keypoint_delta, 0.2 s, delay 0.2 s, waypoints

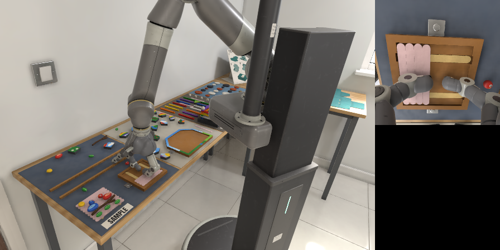R -152 597 761, -3 100 2, -83 -4 55, 13, tips 0 -19 157, 30 122 159, 0 17 160, -30 123 158. Base. Camera 1414, 2 45 89, 100 -4 0

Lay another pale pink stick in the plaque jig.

R504496497503500499496500503t500499501i500502498m500499500r500502498 B500500500
